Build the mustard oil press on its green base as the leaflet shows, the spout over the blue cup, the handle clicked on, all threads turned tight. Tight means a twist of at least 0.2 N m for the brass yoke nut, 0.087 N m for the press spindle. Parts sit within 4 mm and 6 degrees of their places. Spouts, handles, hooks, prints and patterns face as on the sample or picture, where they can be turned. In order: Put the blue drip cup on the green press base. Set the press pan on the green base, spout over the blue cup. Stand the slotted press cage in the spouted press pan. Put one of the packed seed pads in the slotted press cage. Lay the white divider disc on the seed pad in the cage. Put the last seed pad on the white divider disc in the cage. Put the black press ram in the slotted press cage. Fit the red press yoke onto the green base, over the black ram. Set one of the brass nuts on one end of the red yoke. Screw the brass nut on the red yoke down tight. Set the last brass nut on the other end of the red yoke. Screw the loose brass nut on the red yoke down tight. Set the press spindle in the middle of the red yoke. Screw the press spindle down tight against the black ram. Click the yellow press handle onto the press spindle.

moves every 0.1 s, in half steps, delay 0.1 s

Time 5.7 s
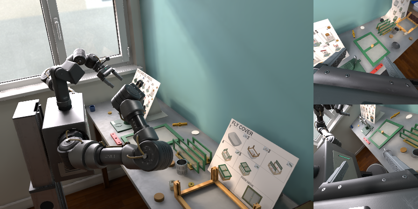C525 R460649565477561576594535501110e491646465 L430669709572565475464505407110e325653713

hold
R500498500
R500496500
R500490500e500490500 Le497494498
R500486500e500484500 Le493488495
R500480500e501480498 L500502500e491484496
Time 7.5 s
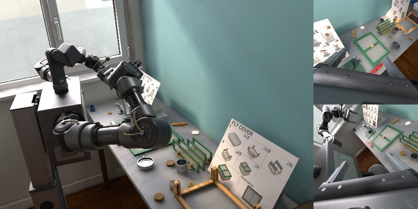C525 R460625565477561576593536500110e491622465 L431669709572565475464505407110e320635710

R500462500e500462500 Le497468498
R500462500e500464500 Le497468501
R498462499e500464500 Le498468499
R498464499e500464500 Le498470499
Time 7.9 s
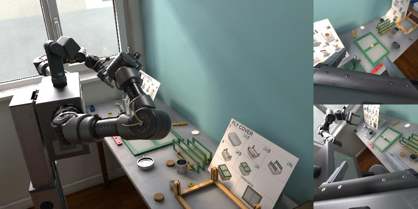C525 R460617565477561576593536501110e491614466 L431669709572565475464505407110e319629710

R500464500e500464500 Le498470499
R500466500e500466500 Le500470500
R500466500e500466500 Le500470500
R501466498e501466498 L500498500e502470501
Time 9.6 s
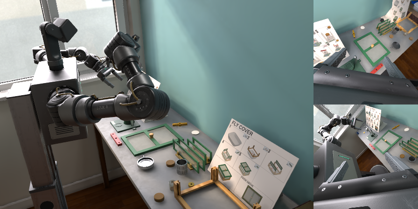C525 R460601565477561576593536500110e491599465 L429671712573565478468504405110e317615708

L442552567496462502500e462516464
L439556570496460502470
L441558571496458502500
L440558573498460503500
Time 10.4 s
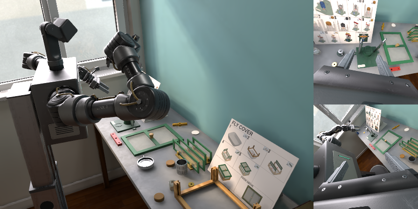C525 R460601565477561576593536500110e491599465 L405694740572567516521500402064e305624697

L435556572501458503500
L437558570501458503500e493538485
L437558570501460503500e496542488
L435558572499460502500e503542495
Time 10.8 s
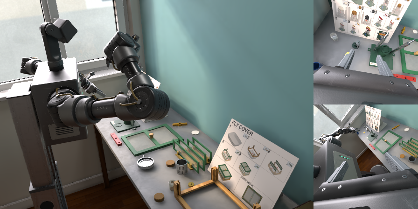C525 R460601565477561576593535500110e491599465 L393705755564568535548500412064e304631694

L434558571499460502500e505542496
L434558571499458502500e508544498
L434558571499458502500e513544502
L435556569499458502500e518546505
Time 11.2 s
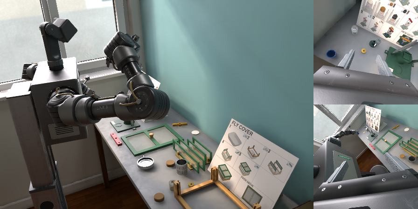C525 R460601565477561576593535500110e491599465 L379717769552569551571499429064e306640694

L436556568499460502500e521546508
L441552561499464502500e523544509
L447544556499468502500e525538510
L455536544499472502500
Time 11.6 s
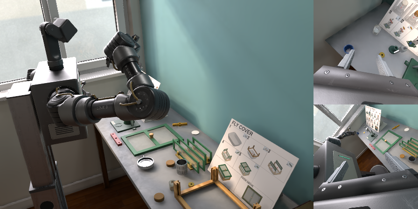C525 R460601565477561576593535500110e491599465 L367728782536570562587499450064e310648696

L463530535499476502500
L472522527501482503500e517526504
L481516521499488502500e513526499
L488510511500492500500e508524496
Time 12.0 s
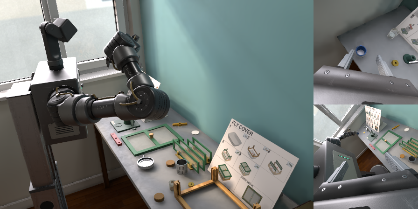C525 R460601565477561576593535500110e491599465 L360734789526571566593500463064e314654696

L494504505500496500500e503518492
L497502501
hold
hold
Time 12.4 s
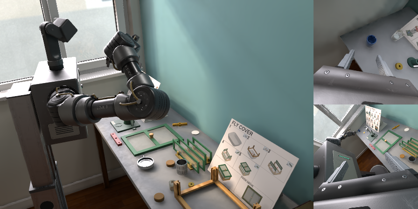C525 R460601565477561576593535500110e491599465 L359735790524571566594500466064e314656695

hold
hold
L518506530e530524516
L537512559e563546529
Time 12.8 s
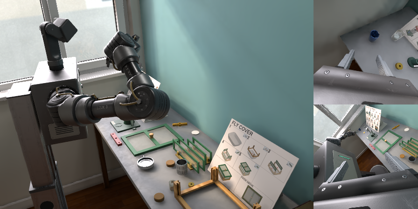C525 R460601565477561576593535500110e491599465 L359735791524571566594500466064e316658696

L550518579e589558540
L547522579e601552541
L540524565e596542537
L528528544e583530528
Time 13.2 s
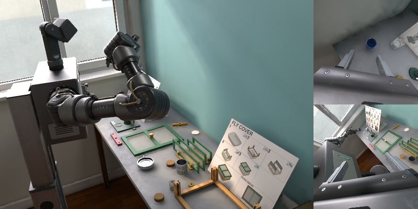C525 R460601566477561576593535500110e491599465 L368739806525571566594500466064e335668704

L514536519502500501500e561526513
L504538505e547526503
L498532499e531520497
L500520500e520514499
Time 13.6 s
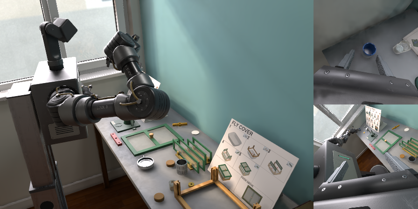C525 R460601565477561576594535500110e491599465 L371746810524570567594500466064e345673706

hold
hold
L500498500
L500500500500500500473
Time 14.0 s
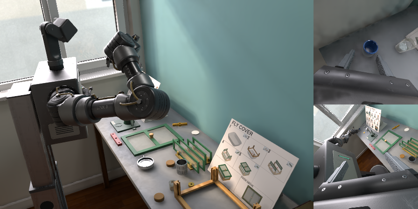C525 R460601565477561576593536500110e491599465 L371748810524570567594500466064e346673706

L500500500
hold
hold
hold
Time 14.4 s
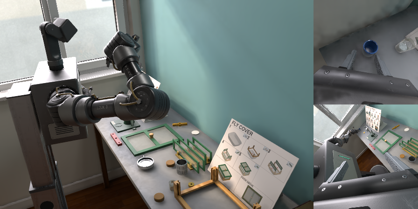C525 R460601565477561576593535500110e491599465 L371748810524570567594500466040e347673706

hold
hold
hold
L500478500
L503456495e464498485
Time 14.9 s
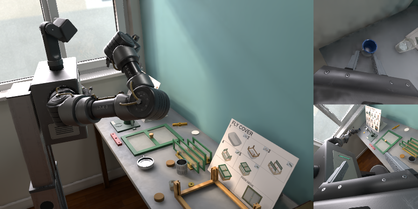C525 R460601565477561576593535500110e491599465 L371748810524570567594500466037e346673706

L515450471500510500500e444500471
L530462443500522500500e436506458
L545478417500532500500e434508452
L556490402500538500500e440510449
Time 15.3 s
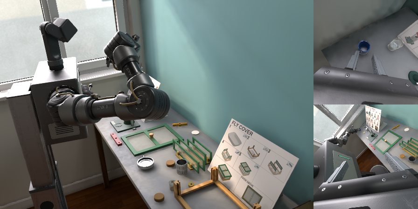C525 R460601565477561576593536501110e491599465 L375739802530570564590501457037e334674699

L560498393500542500500e448508452
L562500390500542500500e455504456
L562500390498542499500e460502463
L562500390498542499500e467500467
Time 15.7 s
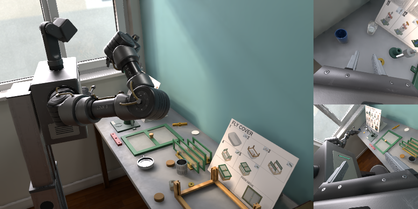C525 R460601565477561576593536500110e491599465 L386739781546571554575501434037e324675690

L560500388498542499500e471498472
L559500390498542499500e475498476
L560498388498544499500e481498482
L559498390500542500500
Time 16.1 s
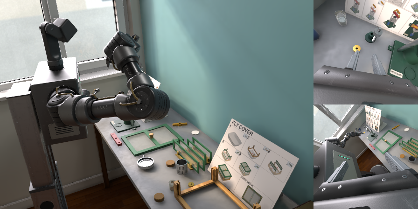C525 R460601565477561576593535500110e491599465 L398738760559571539554501416037e319675685

L559500387500542500500
L556500391498542499500e493496495
L551498402498538499500e498500499
L544498416498532499500e502502501
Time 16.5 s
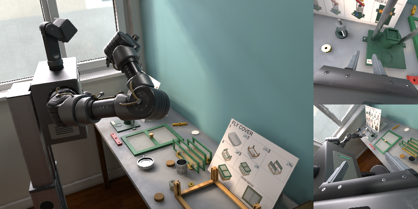C525 R460601565477561576593535500110e491599465 L409738738567571520528501404037e317674683

L534500433498526499500
L525500449498520499500
L518500466500514500500
L512500479500508500500
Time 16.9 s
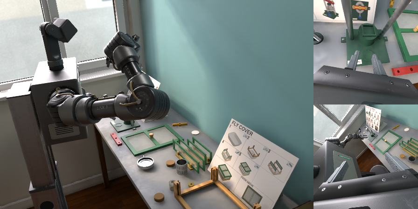C525 R460601565477561576593535500110e491599465 L415738725570571509512500401037e318674684

L506500487
L503500492500502500500
hold
hold
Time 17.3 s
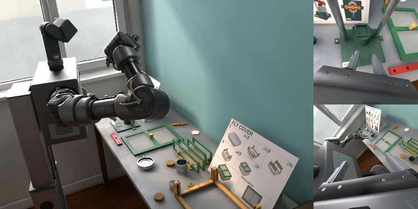C525 R460601565477561576593535500110e491599465 L417738723570571507509501400037e318674684

hold
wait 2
L494480520500498500500
L489460541500494500500
L483440563499490502500e494462530
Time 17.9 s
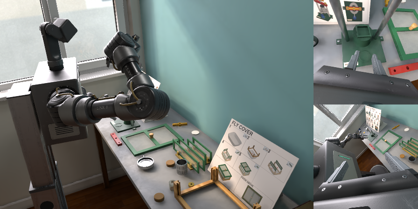C525 R460601565477561576593536500110e491599465 L416734726570571508511501401037e317672686

L480430574499488502500e498456535
L482422582498486503500e500452542
L488424584498486503500
L500424585499486502500
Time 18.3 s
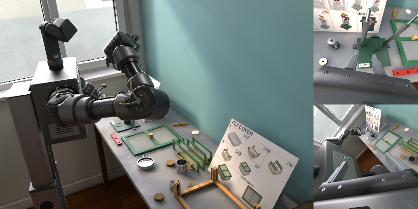C525 R460601565477561576593535500110e491599465 L412720742568572513520499402037e317662694

L511424586501486503500
L518426586501486503500e536456557
L524430585501486503500e543458557
L524448570499488502500e542464548
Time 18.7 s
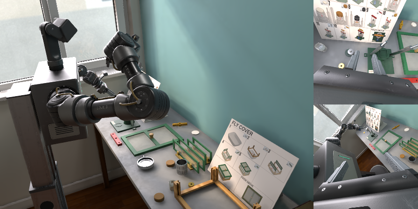C525 R460601565477561576593535500110e491599465 L415705759565573520529500404037e323653705

L521462554501492503500e535472537
L513480531e521486519
Le507494507
hold
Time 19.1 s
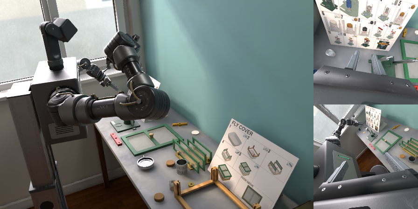C525 R460601565477561576593536500110e491599465 L418700767563574522533500405037e328649711

hold
hold
B504500500
B517500500
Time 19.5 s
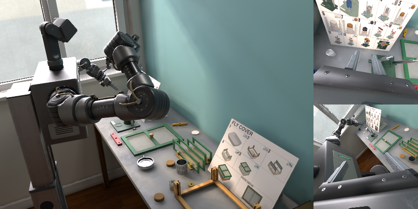C525 R460601565477561576594535500110e492599465 L418700767563574522533500405037e329649711

B532500500
B542500500
B542500500
B533500500
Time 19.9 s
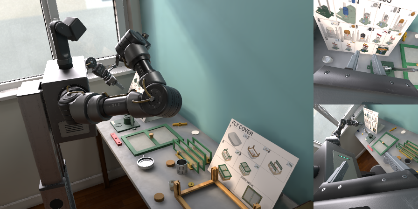C525 R476602570477561576593536500110e506599469 L434700771563574522533500405037e343649714

B517500500
hold
hold
hold
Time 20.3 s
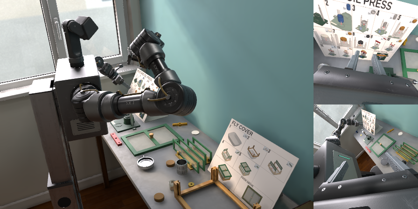C525 R478601570477561576594535501110e511599470 L437700771564574522533500405037e348649715

hold
hold
hold
hold
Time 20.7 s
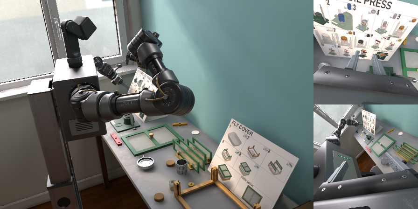C525 R480602571476561576593536500110e510599470 L438700772563574522533500405037e347649715

hold
hold
hold
L486512513500490500527
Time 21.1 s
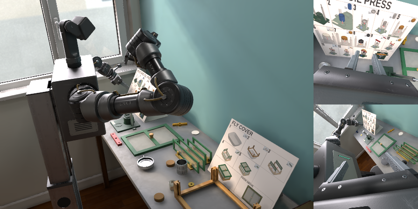C525 R479601570477561576594535500110e510599470 L437700771563574522533500405037e347649715

L464522524500480500500
L440534534501470498500
L430538541501464498500e477534467
L422544546501460498500e478538465
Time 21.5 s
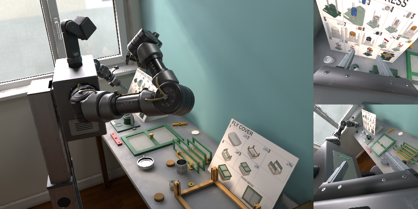C525 R479601570477561576594535501110e510599470 L427706778559574533549500413064e343653711

L425544548501458498500e483534469
L425544545501460498500e484532470
L424544547501458498500e491532472
L420544545502458501500e495532475
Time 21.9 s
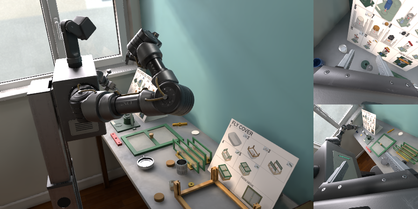C525 R479601570477561576593536500110e510599470 L412715787548573549572500430064e340660704

L420544545502460501500
L423544544503460499500
L423542544503460499500
L422544543503458499500e511530488
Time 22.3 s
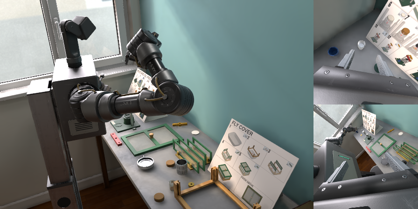C525 R479601570477561576593535500110e510599470 L396724796532572561588500453064e341665701

L424542542503460499500e516528494
L429540539502464501500e519526496
L437534534502468501500
L447528527502472501500
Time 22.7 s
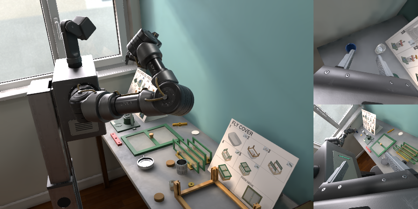C525 R479601570477561576594535500110e510599470 L382732804516571568597500477064e344670700

L458522522501476498500
L469516517500482500500
L476512513502488501500
L485506507502492501500
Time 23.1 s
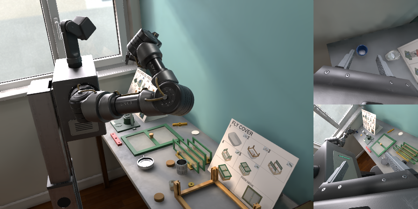C525 R479601570477561576593535500110e510599470 L375735808507571570599500490064e347672701

L493504503
hold
hold
hold
L499522519
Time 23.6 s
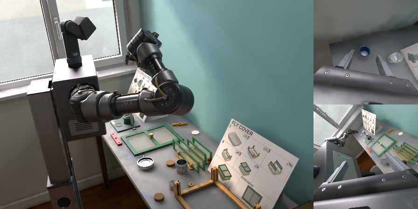C525 R479601570477561576593535500110e510599470 L374736809506571571600500492064e347672702

L499544536
L499558543
L499554536e577512536
L498538520e558514521
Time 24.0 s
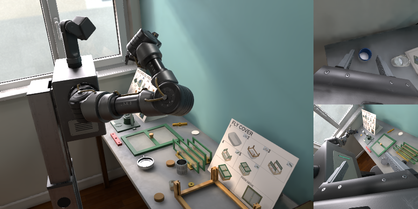C525 R479601570477561576594535500110e510599470 L374745815506571570600500491064e360673709

L499522504e534512507
hold
hold
L500500500
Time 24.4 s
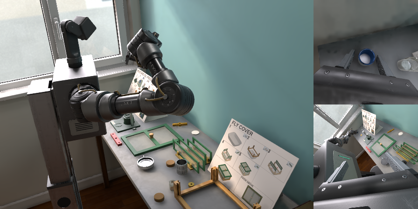C525 R479601570477561576593535500110e510599470 L374749817506571571600500491064e364674710

L502502501500500500473
hold
hold
hold
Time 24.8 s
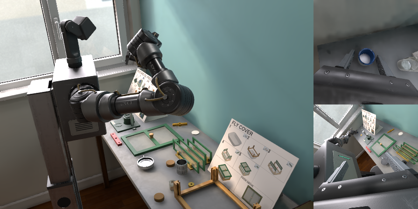C525 R479601570477561576593536500110e510599470 L374749817506571571600500491056e364675710

hold
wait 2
L500498500500500500496
hold
hold
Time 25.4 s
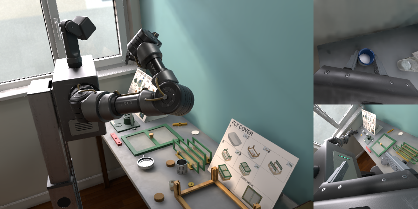C525 R479601570477561576593535500110e510599470 L374749817506571571600500491041e364674710

hold
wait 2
L500480500
L501460496500502500500
L510452478501510498500
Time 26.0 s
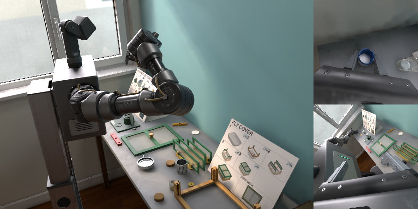C525 R479601571477561576593536500110e510599470 L374746817506571571600500491041e361674709

L522462454501520498500
L533476431500530500500
L540488418500536500500e434506444
L543498410500540500500e441506445
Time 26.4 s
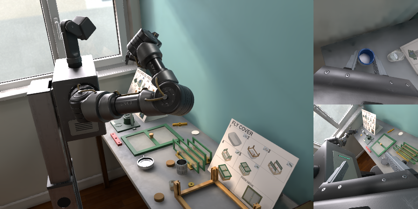C525 R479601570477561576593535501110e510599470 L379740807516571569597501477041e347674699

L545500407498542499500e447502446
L548498407498542499500
L547498408499542497500
L546500405501542498500
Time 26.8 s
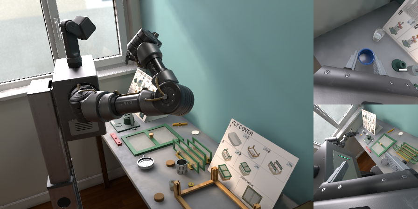C525 R479601570477561576593536500110e510599470 L388739788534571562587500451041e337673690

L544500404500542500500e465492463
L546498405500542500500
L546498405498542499500
L544500404498542499500e471474485
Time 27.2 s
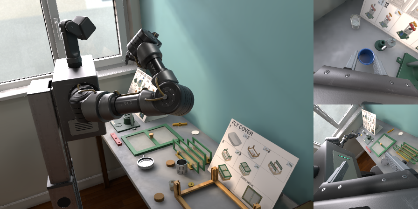C525 R479601570477561576593535500110e510599470 L396739770550571550570501428041e330671683

L544500404498542499500e472466495
L543500403500542500500e475468497
L543500403500542500500e482478495
L543498403501540498500
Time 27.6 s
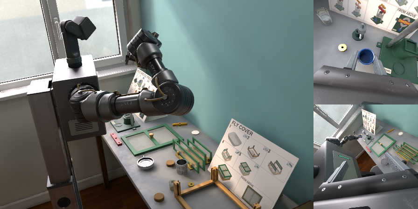C525 R479601570477561576593535500110e510599470 L405739750562571533547501412041e325665682

L542498405499540497500
L536498416498536499500e492470519
L530498428500532500500e495466525
L524498444500524500500
